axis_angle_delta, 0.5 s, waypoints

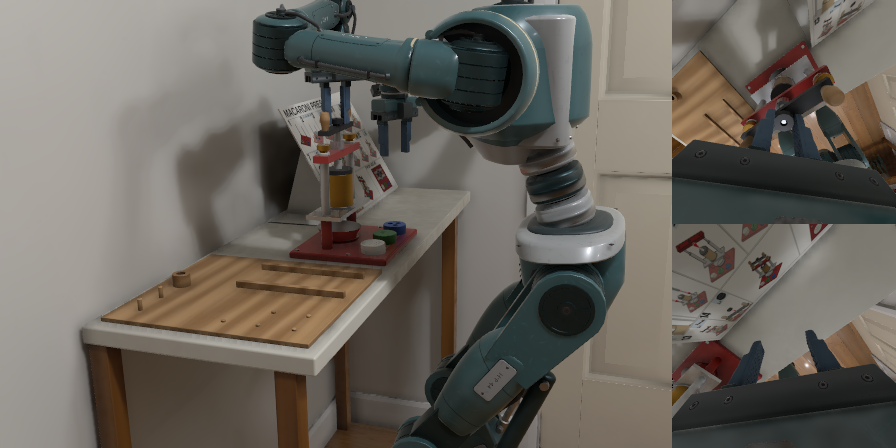R 348 -370 152, 0 0 -100, -48 -88 0, 59. L 379 -70 263, 0 0 -100, -75 -67 0, 25. Base. Camera -170 1353 455, 35 -90 -26, -93 -36 -3

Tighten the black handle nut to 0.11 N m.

right position: 0.0 0.0 0.0
left position: 0.0 0.0 0.2; rotation: 0.22 0.14 -0.96 0.4; gripper: 3.7
base: 0.0 0.0 0.0
